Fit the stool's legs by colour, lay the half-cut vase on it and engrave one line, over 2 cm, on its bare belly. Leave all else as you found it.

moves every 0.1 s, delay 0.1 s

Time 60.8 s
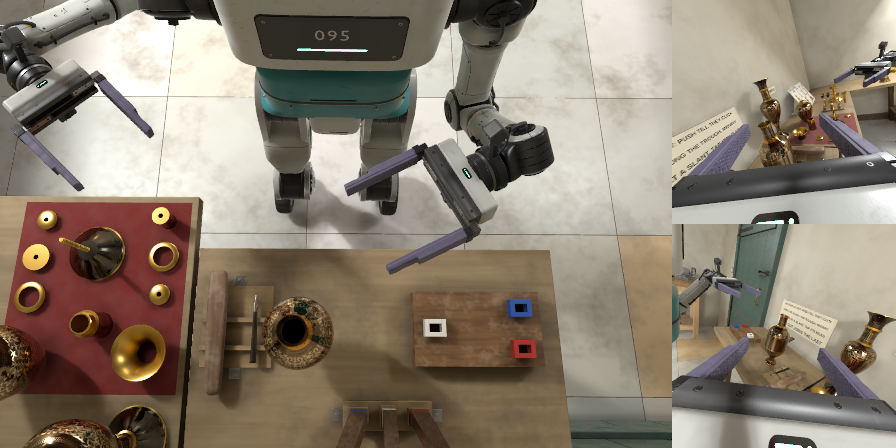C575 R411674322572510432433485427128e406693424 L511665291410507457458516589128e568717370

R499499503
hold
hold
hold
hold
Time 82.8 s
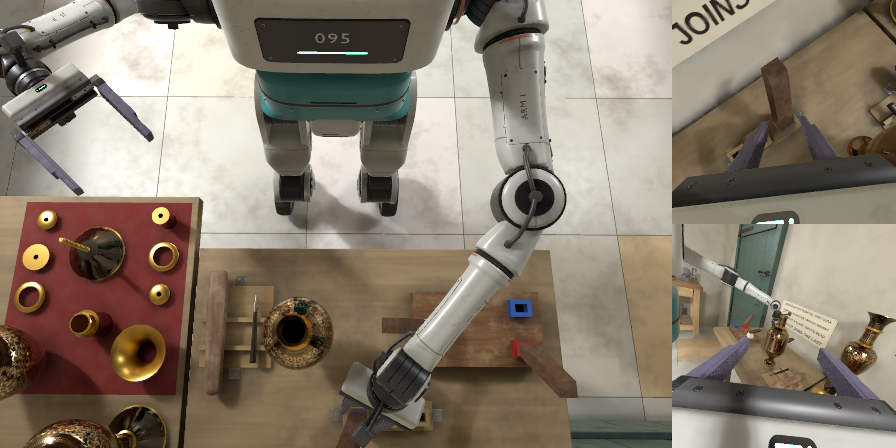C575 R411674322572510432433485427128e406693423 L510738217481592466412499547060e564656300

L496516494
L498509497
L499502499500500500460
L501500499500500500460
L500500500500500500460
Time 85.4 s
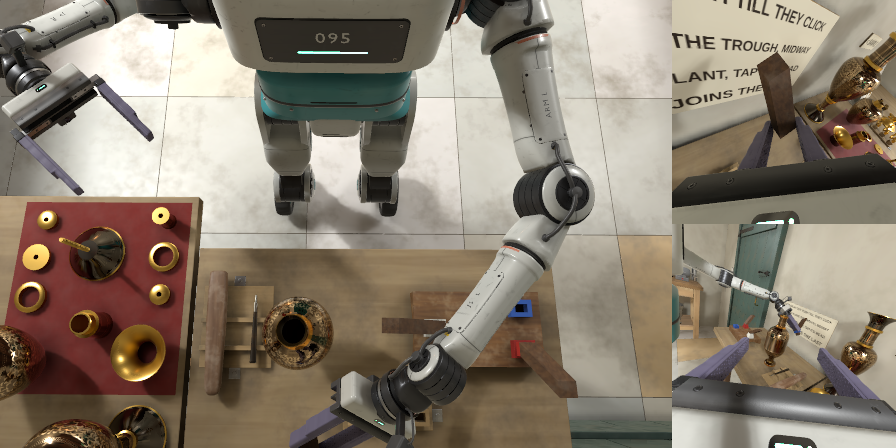C575 R411674322572510432433485427128e406693423 L484696210426548453433441545041e577663303

L492464490490488526500
L503470491490484523500e513516510
L508480495492486516500e516490501
L509488498494489509500e514471494
L513493498495490506500e509469493
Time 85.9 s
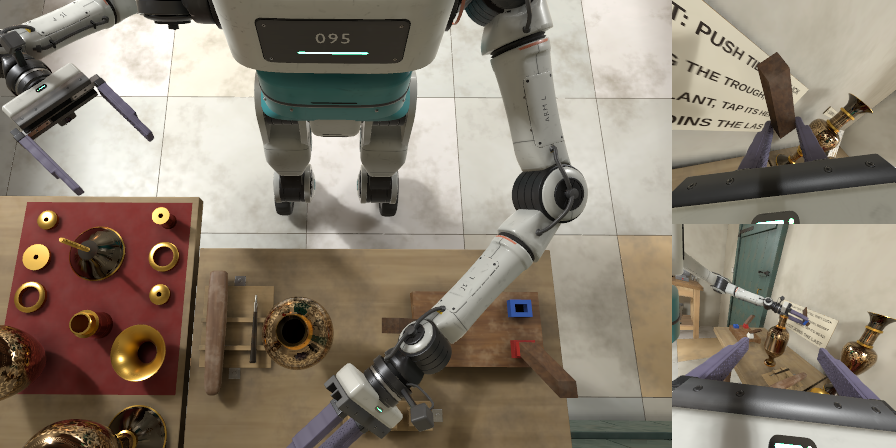C575 R411674322572510432433485427128e405693423 L482682206427510433450425543041e582667306

L514496497496490505500
L514495497496490504500
L519494496498485506500
L531494494501478509500
L538500492509475508500
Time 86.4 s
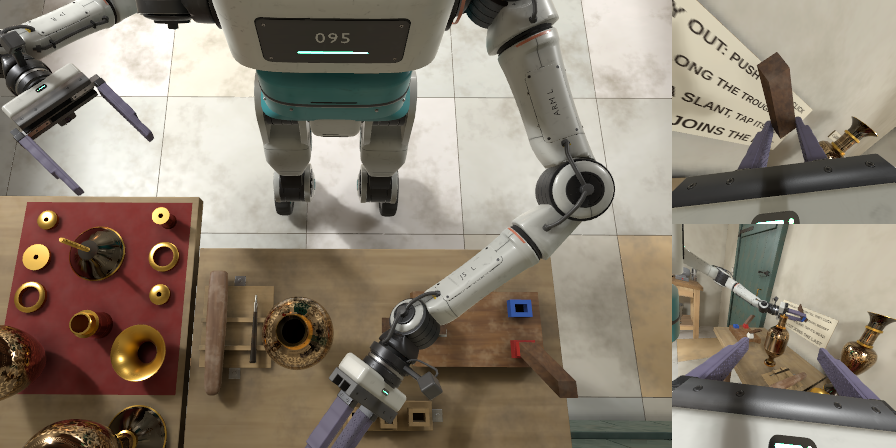C575 R411674322572510432433485427128e406693423 L490678204443498418450422537041e585658304

L538508491518478506500
L532512491525482505500e500469494
L527514492528486505500
L524515494530489504500
L524515495530489504500
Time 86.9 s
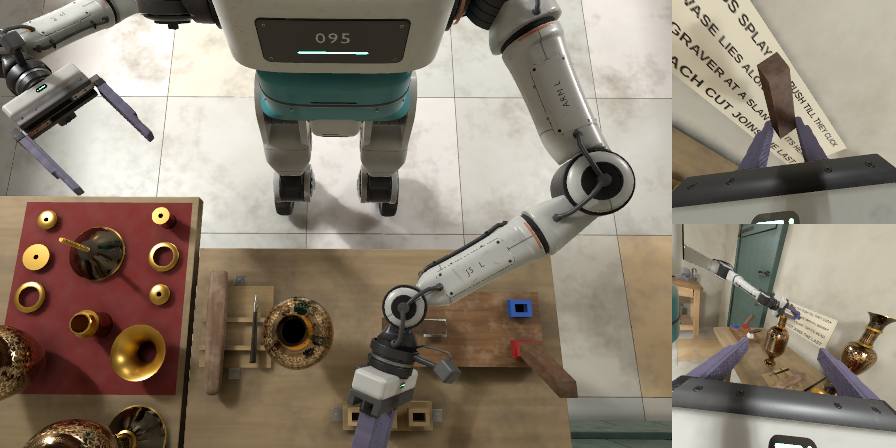C575 R411674322572510432433485427128e406693423 L510683200478529407454413483041e585643302

L524514497530489505500
L525514498530488505500
L530513501529486504500
L536512505527484504500
L544510509525481503500
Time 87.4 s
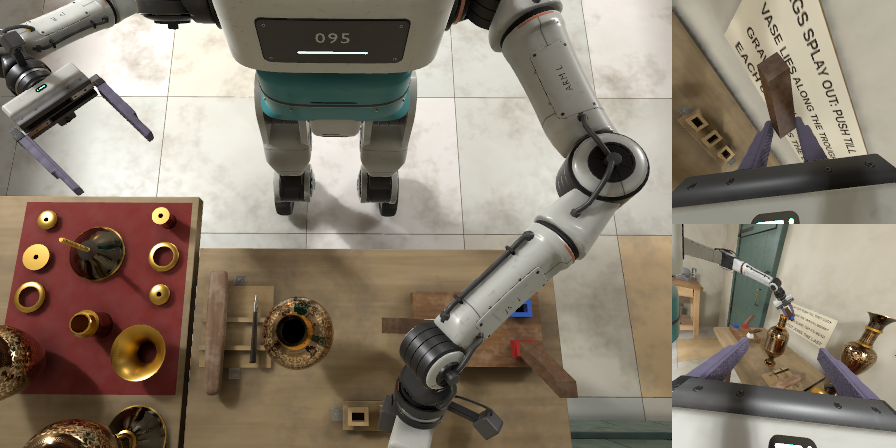C575 R411674322572510432433485427128e406693423 L526690198493574433471434431041e578633300

L553509513522478502500
L559506517516476500500
L563503519511475497500e509494503
L565500520506476495500e518492505
L565499522503477493500e523492507
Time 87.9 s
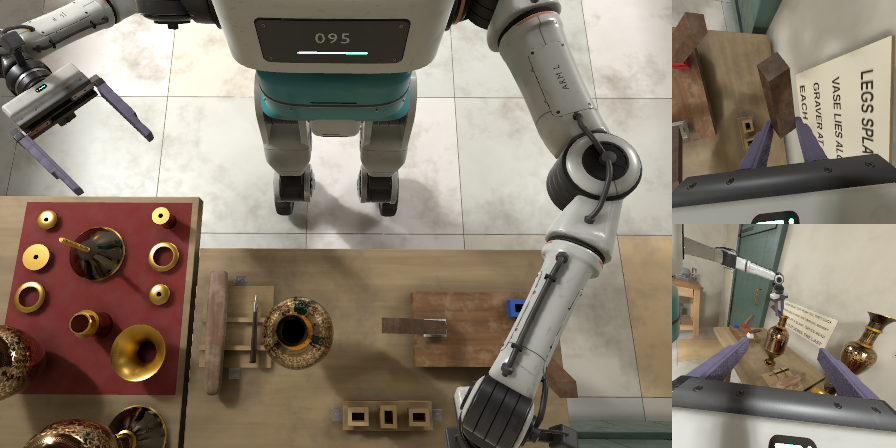C575 R411674322572510432433485427128e406693423 L556693207515591461508460409041e580631301

L563501526503476493500e523493509
L559504532504475494500
L551509540507474496500
L542517548510474498500
L529524554513475500500
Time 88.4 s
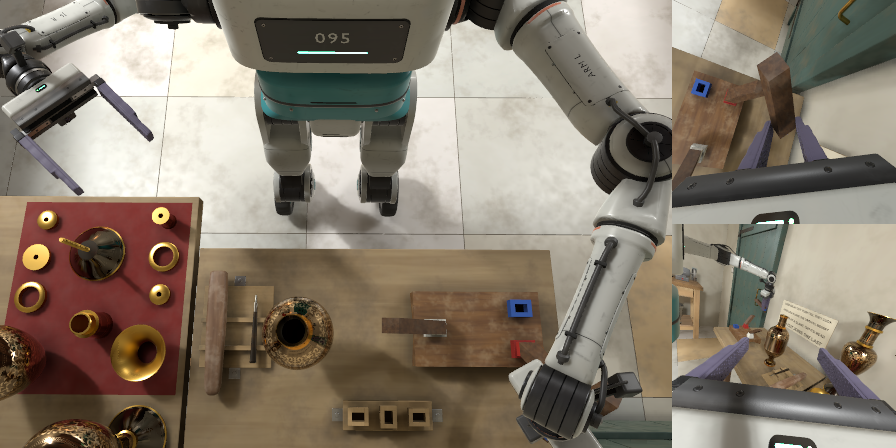C575 R411674322572510432433485427128e406693423 L588696225538591482546465419041e593630306

L517529559514476503500e514507505
L507531561515477505500e514508506
L501532561516478507500e515514507
L497535558515480507500e515519507
L496537553514481507500e515520509
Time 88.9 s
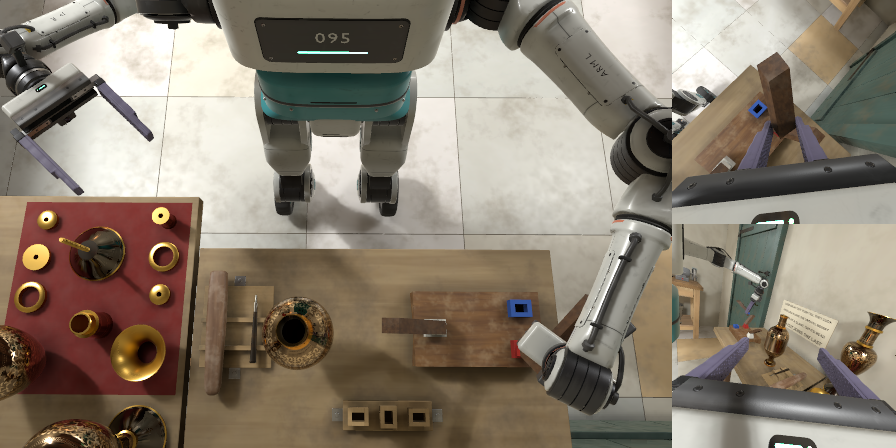C575 R411674322572510432433485427128e406693423 L595712257530593522579489440041e602637311

L497535538510487505500
L498531516505494503500
L498522503
L499510500
hold
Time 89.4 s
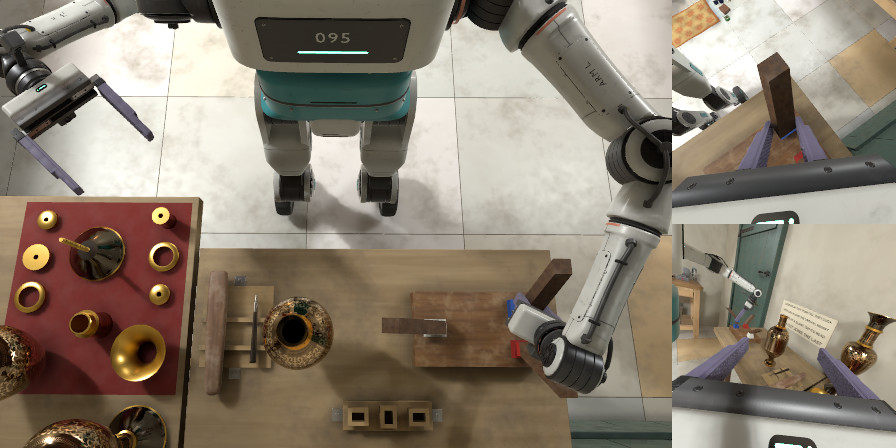C575 R411674322572510432433485427128e406693423 L594728270520590538588500453041e604644312

hold
hold
L500503500499500500500
L500507500498500499500
L500510501
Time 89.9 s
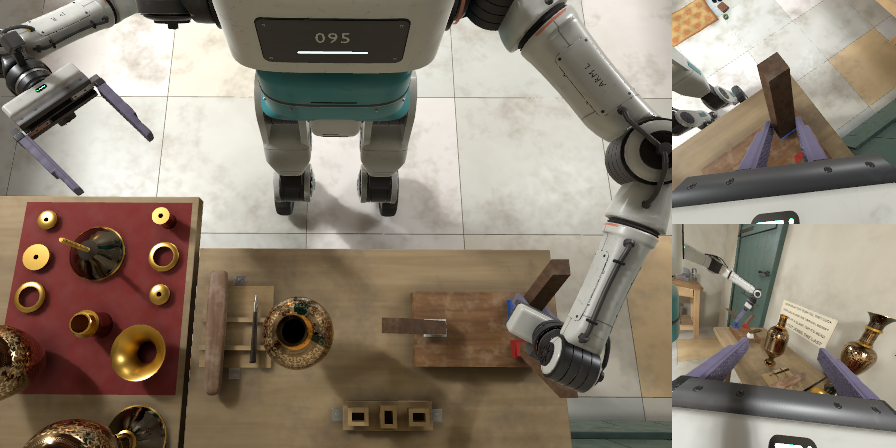C575 R411674322572510432433485427128e406693423 L594729270520591536588500453041e604645312

L500511501
L500512500
L500512499
L500511500
L500509500
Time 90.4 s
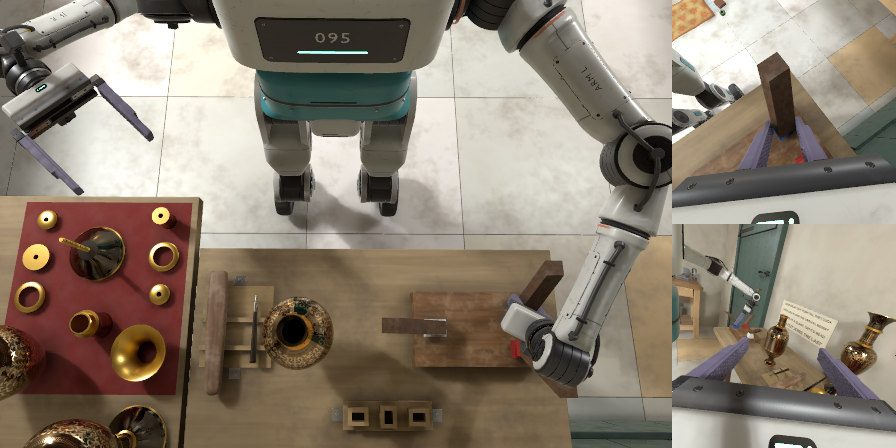C575 R411674322572510432433485427128e406693423 L594735270521591536588499453041e603648312

L500512500
L500513500
L500513500
hold
hold
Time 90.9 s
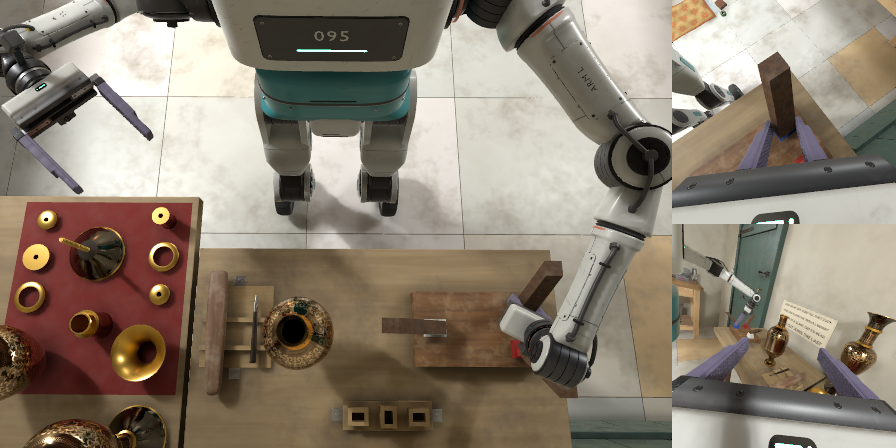C575 R411674322572510432433485427128e406693423 L594735270521591537588498453041e602648311

L500507500
L500502500499501501516
L500501500
hold
hold
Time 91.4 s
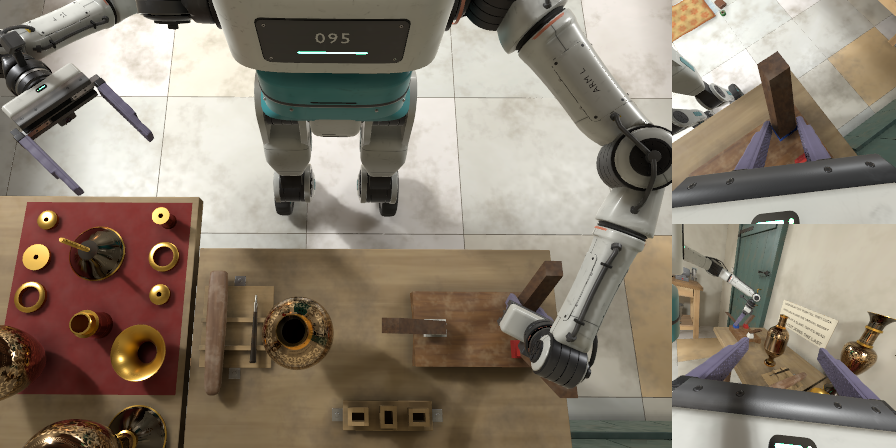C575 R411674322572510432433485427128e406693423 L594736270521591536588499453057e603648312

L500497499
L499484498e501488499
L498470496
L499461493499506502500
L499461490497513505504
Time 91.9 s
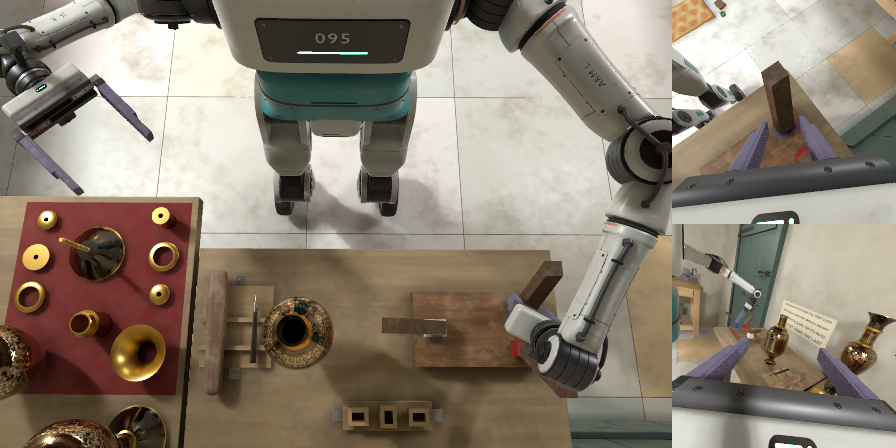C575 R411674322572510432433485427128e406693423 L593724268521592534586499450057e605642312

L502478489496521507500
L504496489495526508506
L505503488495529507500
L505500487494530505505e513495512
L505493487495530501500e509490509
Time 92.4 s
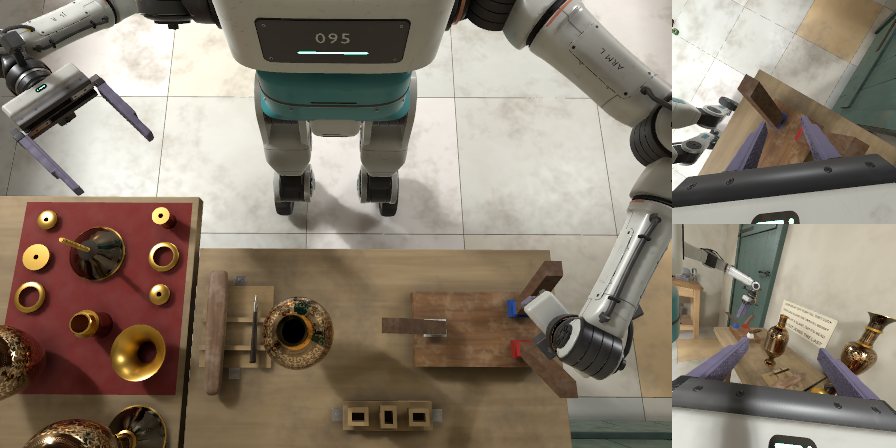C575 R411674322572510432433485427128e406693423 L595719261521597515552502415065e612638318

L505486486495530496500
L504481484495529491500
L505476484496527488500
L504474484496527486500
L503474484495527486500
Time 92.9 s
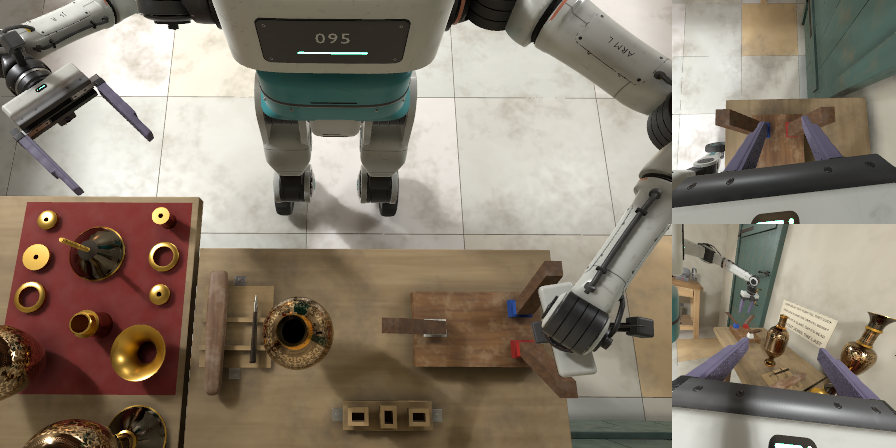C575 R411674322572510432433485427128e405693423 L598708253539592491499490400065e613632320

L500478485494528489500
L496483486494529492500
L492489489494529495500e515494518
L487495492494530498500
L483501495495530503500
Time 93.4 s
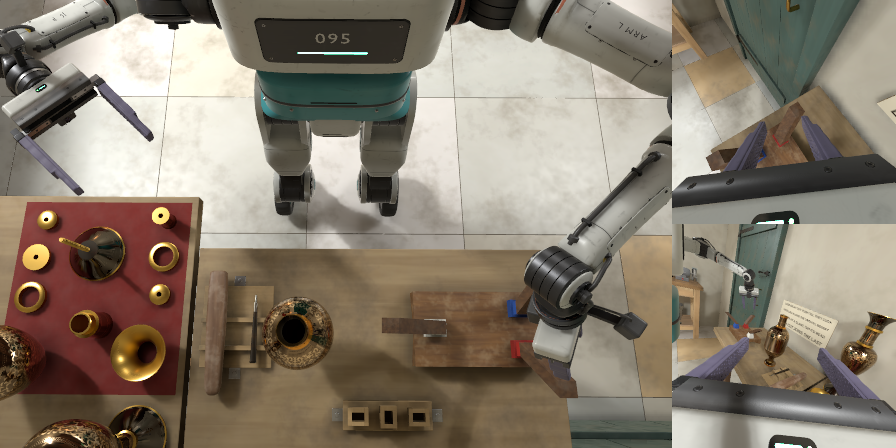C575 R411674322572510432433485427128e405693423 L594700246537583458445483418065e620629328

L480507498496529506500
L477513501496529509500
L473517505496529511500
L470520509494528510500
L469521511490527507500
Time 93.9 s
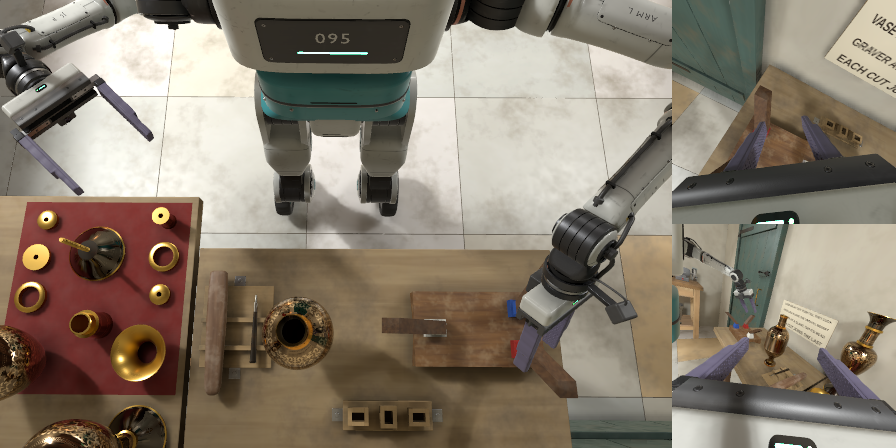C575 R411674322572510432433485427128e405693423 L581707248496581441415466460065e630636344

L472520514486522501500
L474519516483516496500
Re500499500 L476517516482511494500e503521511
L481513514482505493500e502524508
L486509512483502493500e497524501
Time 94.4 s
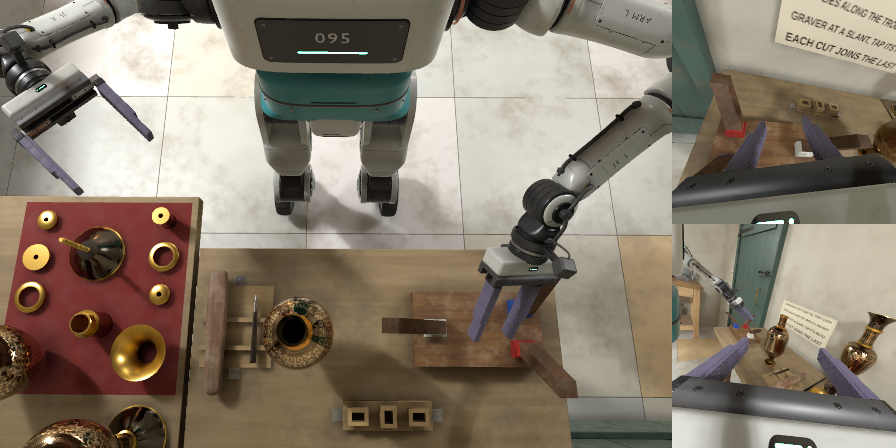C575 R411674322572510432433485427128e405693423 L568717256482561423406467496065e633646352

L486508511482501492500e496526498
L485509513479499490500e491534492
L484509515476497489500
L482508517474497488500
L481509519473497487500
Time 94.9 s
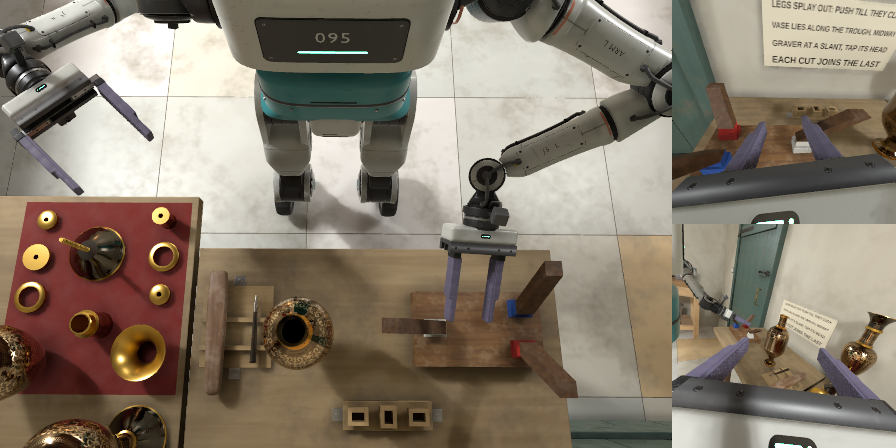C575 R411674322572510432433485427128e406693423 L559722264493529404401486503065e627666347

L480518516475497488500
L480530510480497491500
L483533502488498495500
L488528497
L495517496e488508494
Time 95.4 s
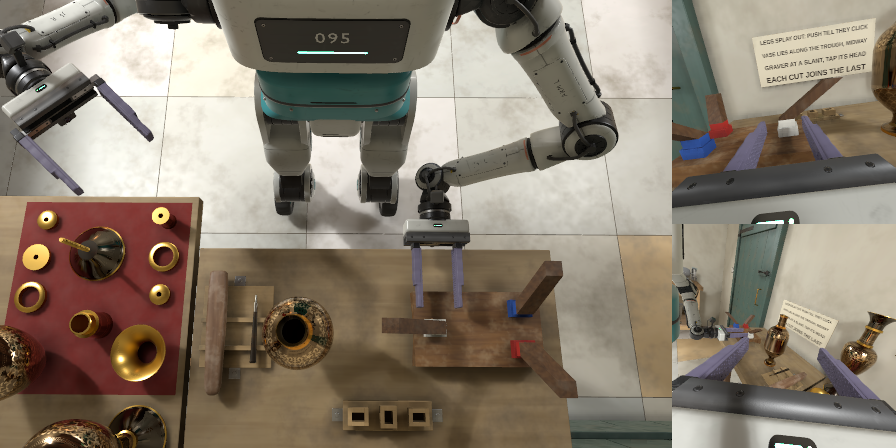C575 R411674322572510432433485427128e406693423 L550736268499499400400500501065e609690342

L499507498e497501496
hold
hold
hold
L500501490
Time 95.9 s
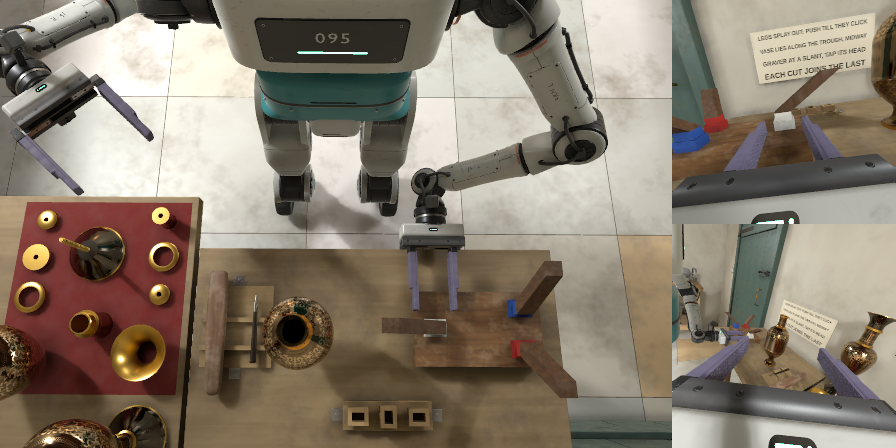C575 R411674322572510432433485427128e406693423 L549738267499500400400500501065e608690341

L500503481500501500500
L500503476
L500502477
L499501480
L500501484
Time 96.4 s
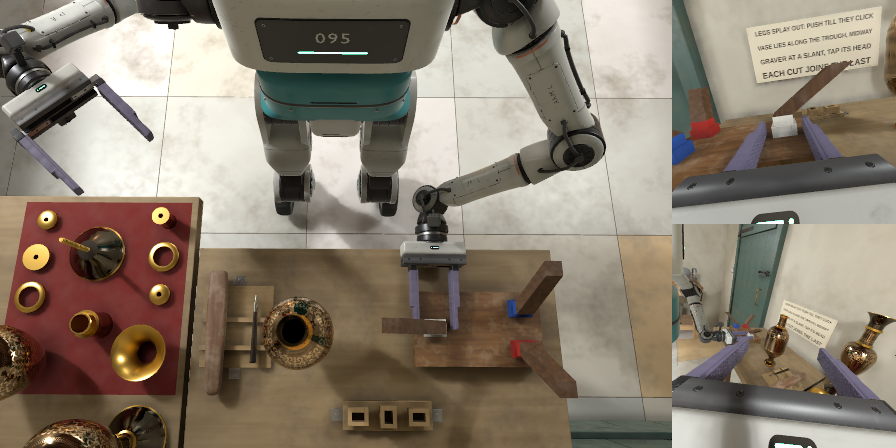C575 R411674322572510432433485427128e405693423 L549739256498499400400500502065e605690338

L500500491
L500500497501500500460
L500500500501500500460
L500500500500500500460
hold
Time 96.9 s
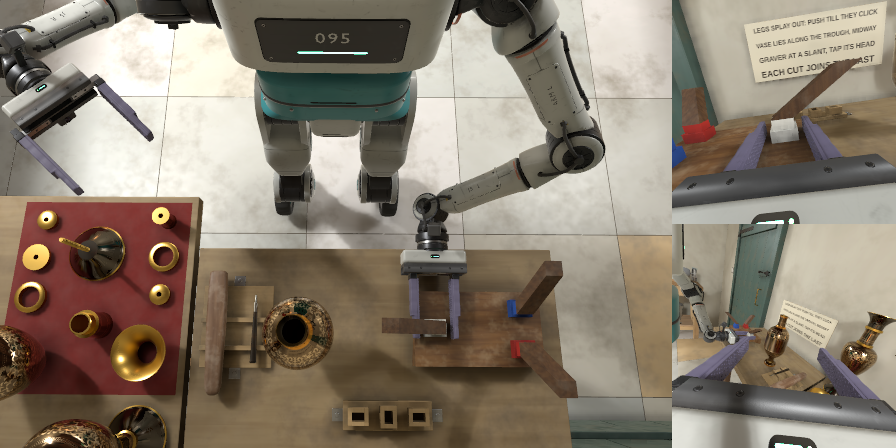C575 R411674322572510432433485427128e405693423 L549739254498500400400500502065e605690337

L500500501500500500460
L500500501500500500460
L500500501500500500490
L500500501500501500490
L500500501500501500490
L500500500
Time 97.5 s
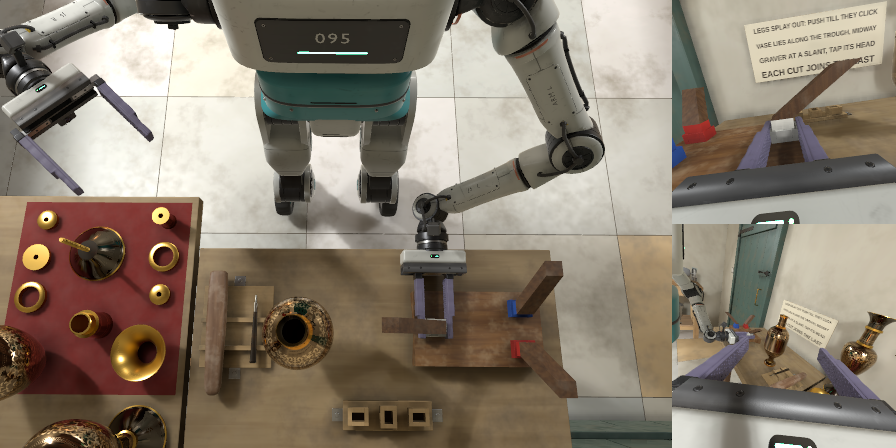C575 R411674322572510432433485427128e405693423 L549739254499500400400500501042e605690337

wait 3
L505485500500500508500
L512469500500500517500e521481503
L521456499500500525500e530471507
L527451498500500528500
L534450498500499530500
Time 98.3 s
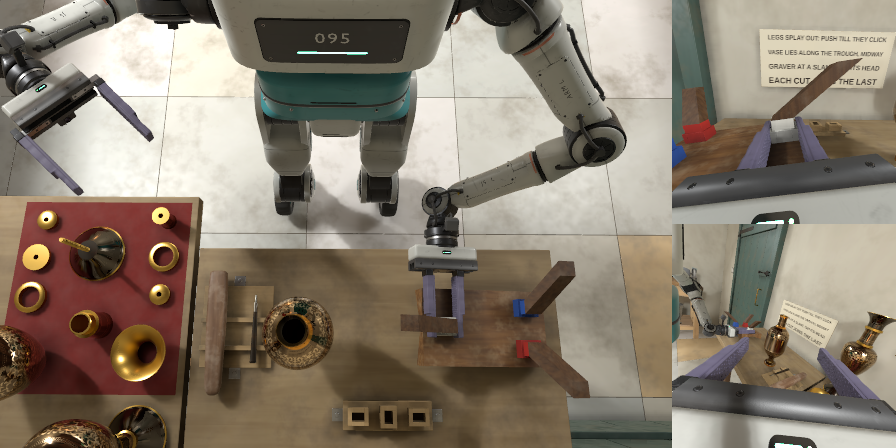C575 R411674322572510432433485427128e406693423 L554728254498501400402479502042e613683339

L537452498499499531500
L535455499499499531500
L529456500499499531500
L521458501499499530500
L515461501499498530500
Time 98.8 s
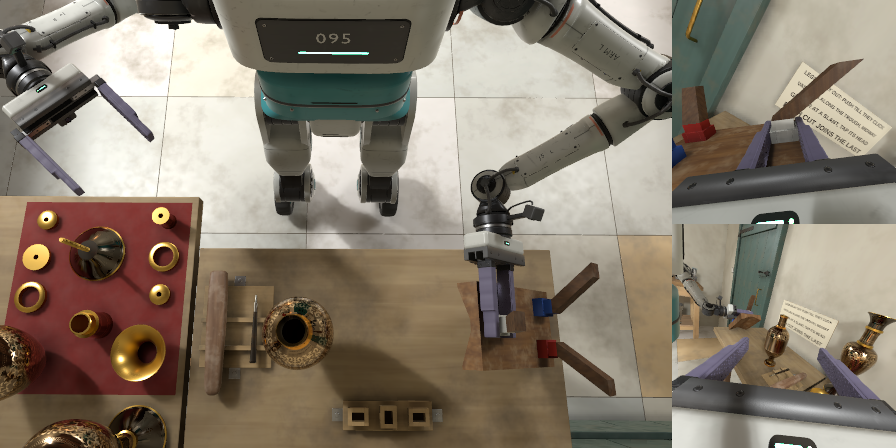C575 R411674322572510432433485427128e406693423 L573702254499502400434425500042e631661354

L512467501498498528500
L508475502497498526500
L505483504498497526500
L501487504499497528500
L498486505498497528500e500498498
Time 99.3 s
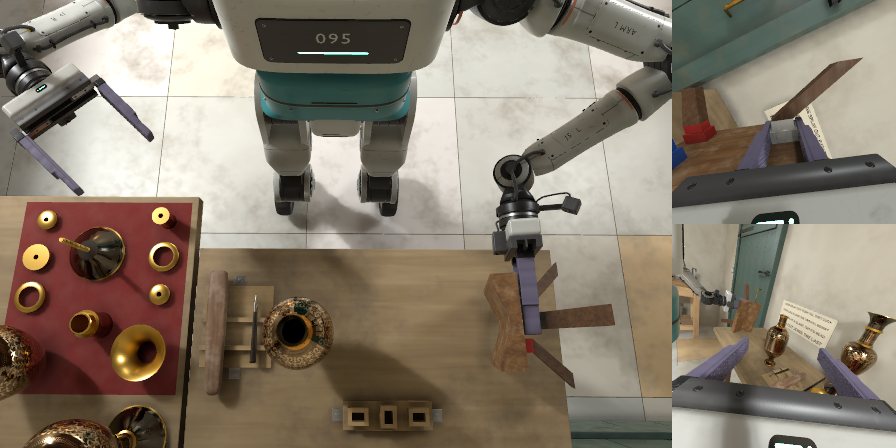C575 R411674322572510432433485427128e406693423 L578690255501501400479402499042e633656359

L495485505498497528500
L493486505498497528500
L491491506498497529500
L490498506497496529500
L488504506497497530500
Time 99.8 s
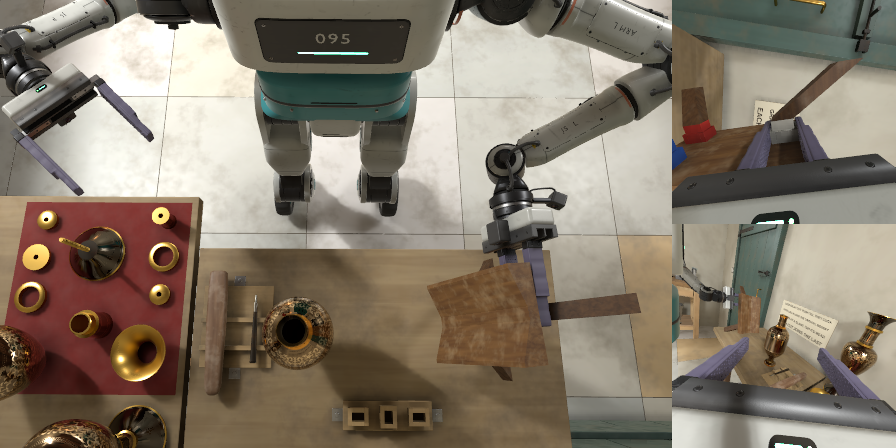C575 R411674322572510432433485427128e406693423 L575685258507501400538408502042e632659356

L488513505497497530500
L489520505497498531500
L489528505497498531500e486525490
L489535505497498531500e485526491
L489543505496499531500e482530495
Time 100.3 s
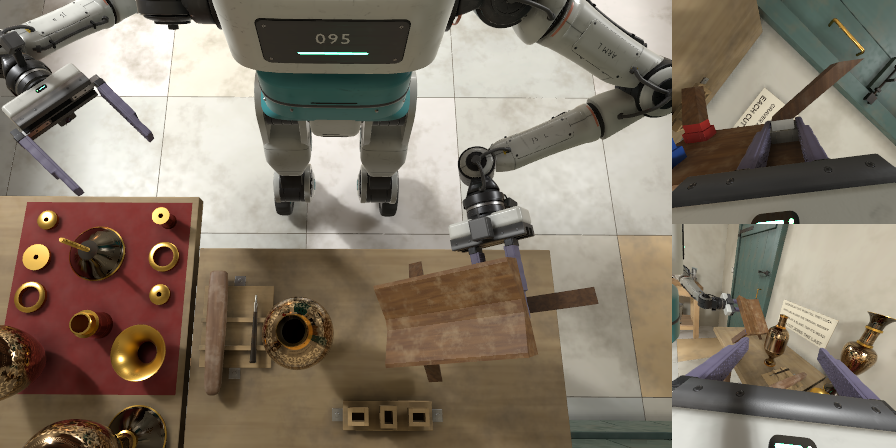C575 R411674322572510432433485427128e405693423 L569694260512500401578438510042e627669352

L491548504496499532500e482530499
L493548504497500531500e483527501
L495544503497500529500e484523503
L497535502498500522500e487517503
L498524501500500515500e491511501
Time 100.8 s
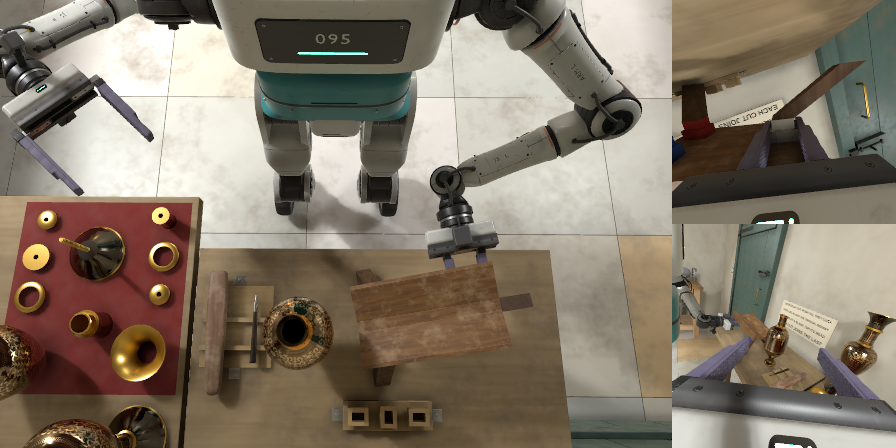C575 R411674322572510432433485427128e406693423 L565722262515499401598491515043e616687351

L499517500
L499513501501501504500
L500507501
L499502500500500500527
L499501500
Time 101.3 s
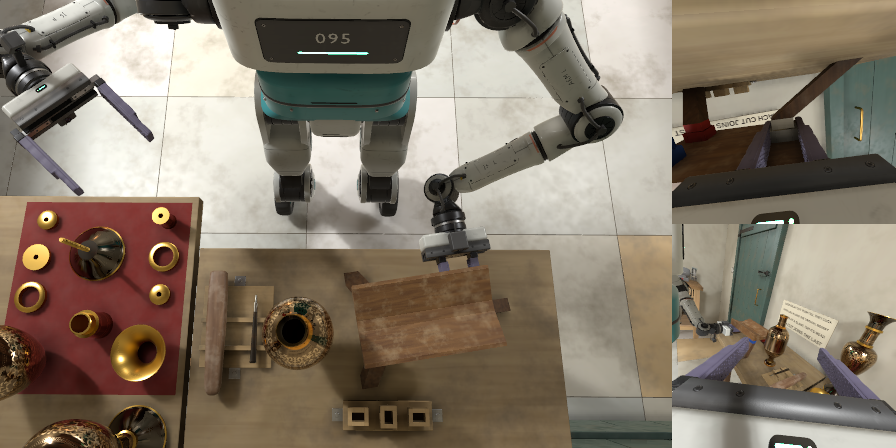C575 R411674322572510432433485427128e406693423 L565729262515500401599500515042e614690351

hold
hold
hold
hold
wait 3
L500503500
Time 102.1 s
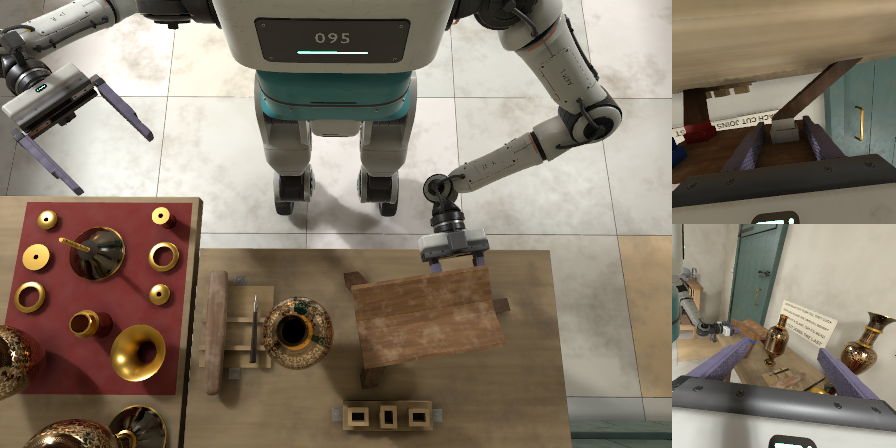C575 R411674322572510432433485427128e406693423 L564730262515500401599500515070e614690351

L500506501
L499505508
L498502515
L497500524
L496500531
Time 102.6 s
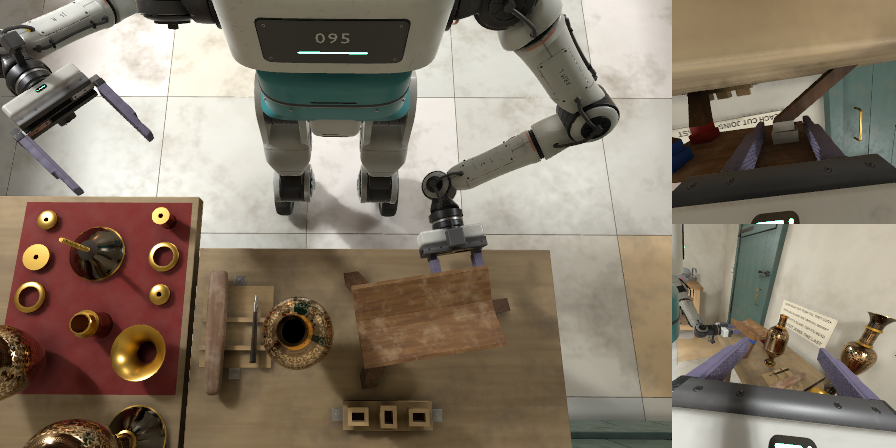C575 R411674322572510432433485427128e406693423 L564731267515500401599500515070e614691354

L495500536e503501511
L497499538500500500500
L512495540501499497500
L529492539504498492495
L540492519507495484500
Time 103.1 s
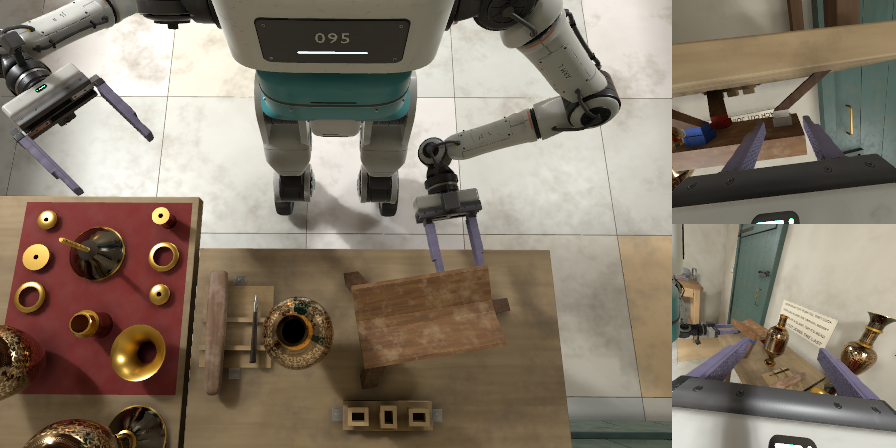C575 R411674322572510432433485427128e406693423 L566730287516501401599496516070e620687363

L544496497510493477491
L544498486512492474500e514477495
L544498485513491473496
L544497485514492473500
L543496485514493473497
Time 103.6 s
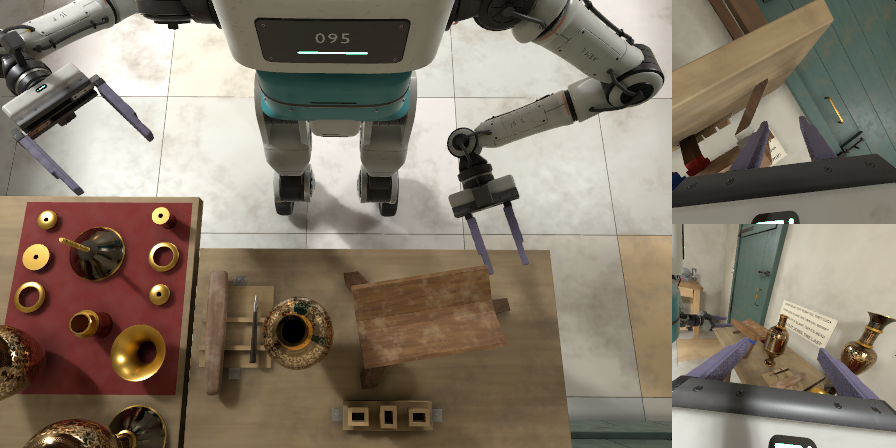C575 R411674322572510432433485427128e406693423 L590728285532512406584450522057e628674362

L540495484515494474500
L536493483517496475500
L531490483520499477500
L526487482522502478496
L520484482524505481500
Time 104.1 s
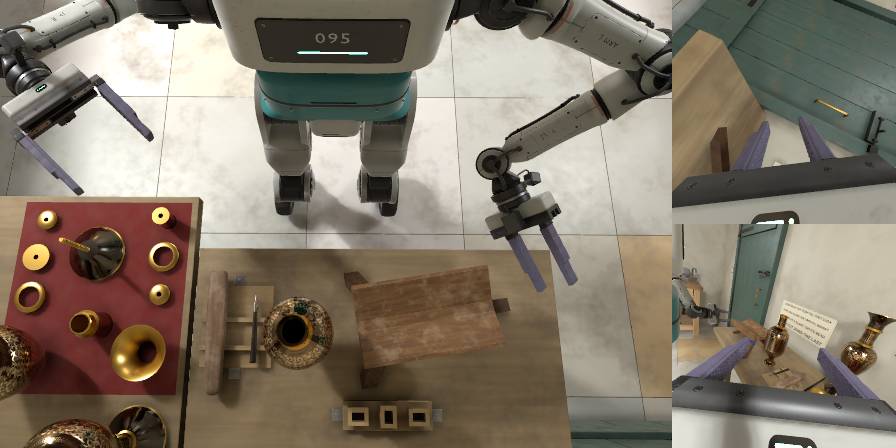C575 R411674322572510432433485427128e406693423 L610724276546523414549413503049e633662362

R501500498501499499500 L515483482525507484500
R509502490503494494500 L510482483527508486500
R519505481506489487500 L506482484528509488500
R528506472510484483500 L502482487528510490500
R536506468512480483500 L501484492527511490500
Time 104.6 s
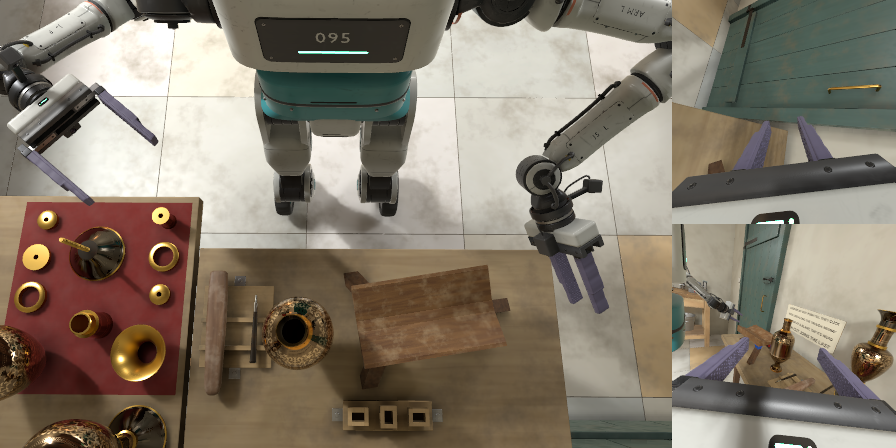C575 R417675316581504442442499419128e397694415 L617714267544551426521414454050e636648365

R546504469514479490500 L499488500526514490500
R553502471516479499500 L497493508525515490500
R552503474515481508500 L495498517522516490500
R548506475514485514500 L492502522520518490500
R538514474511491519500 L492500522518518490500
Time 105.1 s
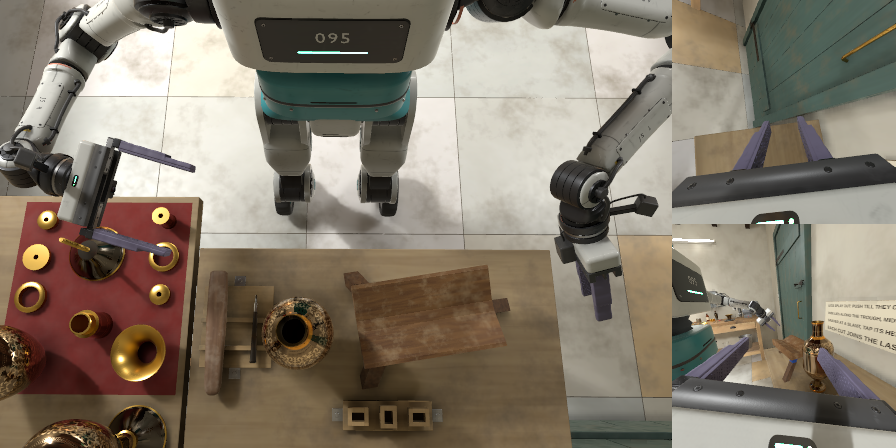C575 R440677301597507475474525407128e380688391 L615709269539572442493440420050e636645365

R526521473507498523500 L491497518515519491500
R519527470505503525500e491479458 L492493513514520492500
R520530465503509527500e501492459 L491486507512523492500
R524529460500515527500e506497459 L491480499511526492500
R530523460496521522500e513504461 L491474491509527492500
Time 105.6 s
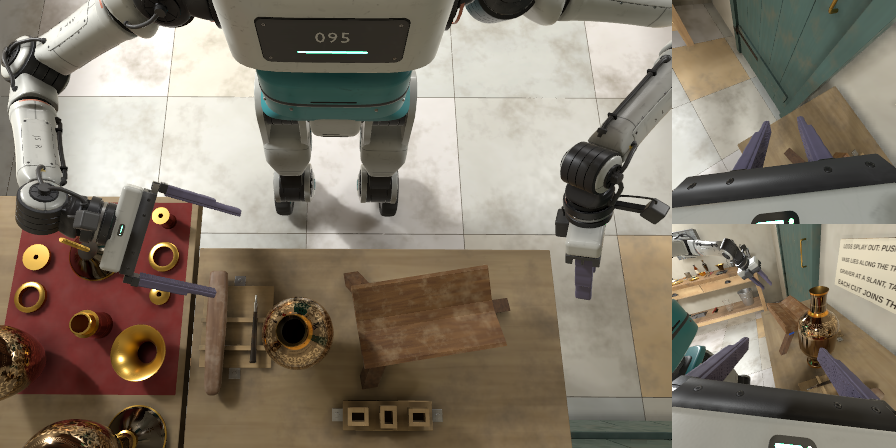C575 R456689286585550483466527410128e371675364 L610706277532581451453468418050e637641368

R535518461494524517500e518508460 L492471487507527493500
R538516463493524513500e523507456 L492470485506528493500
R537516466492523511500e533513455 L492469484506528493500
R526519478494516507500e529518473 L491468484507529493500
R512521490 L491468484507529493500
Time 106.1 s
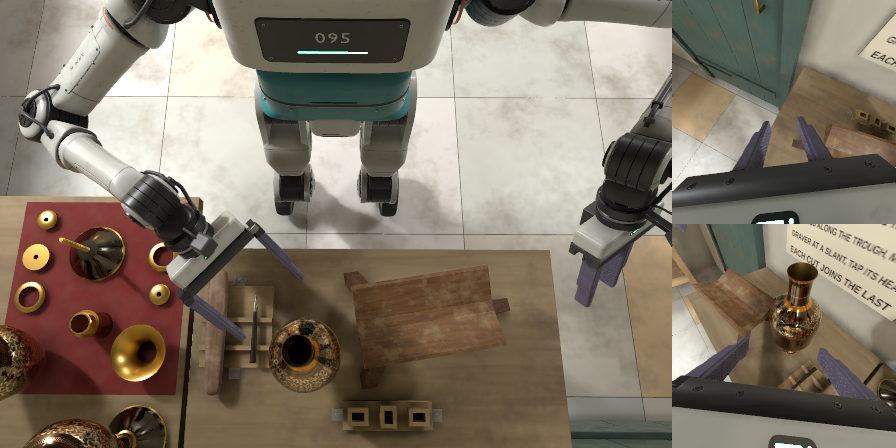C575 R476702264548570447425502434128e385681339 L605688270515585450411490455050e636641364

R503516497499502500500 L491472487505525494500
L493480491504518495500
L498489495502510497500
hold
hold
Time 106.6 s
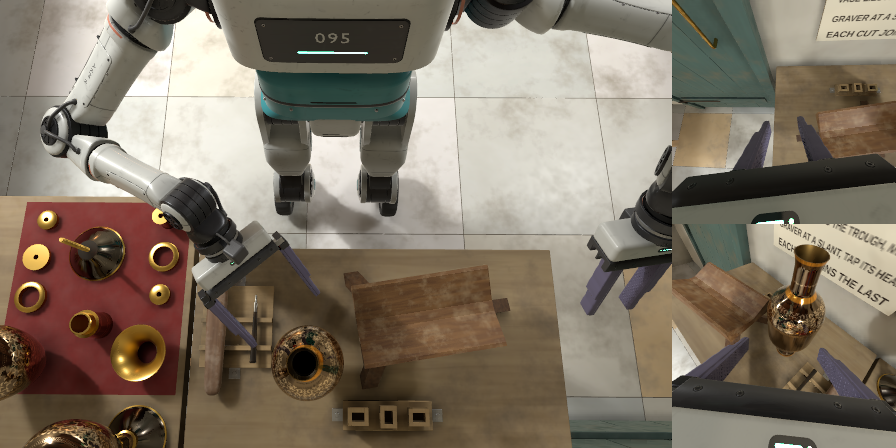C575 R477708263546570445423500437128e386683340 L602677265506588454401500487050e635642357

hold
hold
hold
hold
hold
